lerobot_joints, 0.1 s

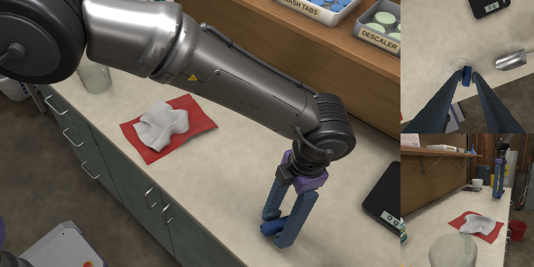R joints 47 61 63 0 56 -18, 649 -660 50, 0 0 -100, -48 -88 0, 44. Torso joints 312. Camera 277 -747 882, 43 42 -80, 69 -72 -1
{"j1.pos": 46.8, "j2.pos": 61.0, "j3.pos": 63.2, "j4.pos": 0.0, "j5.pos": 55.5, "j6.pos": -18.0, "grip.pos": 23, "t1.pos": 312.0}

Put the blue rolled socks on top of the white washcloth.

{"j1.pos": 46.1, "j2.pos": 57.8, "j3.pos": 65.2, "j4.pos": -0.1, "j5.pos": 56.8, "j6.pos": -17.2, "grip.pos": 21, "t1.pos": 312.2}
